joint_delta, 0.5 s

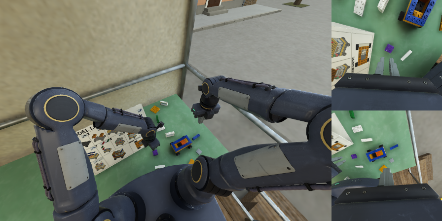R joints 27 -9 17 123 -19 63 4, 292 -304 304, 0 0 -100, -10 -99 0, 0. L joints -27 52 16 114 -47 40 14, 324 -39 123, 0 0 -100, -93 -37 0, 14. Torso joints 538. Base. Camera 44 -28 805, 58 -21 -79, -34 -94 0

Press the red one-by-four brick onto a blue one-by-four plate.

R501499498501500499497500 L498500500500500500502500 B497649644
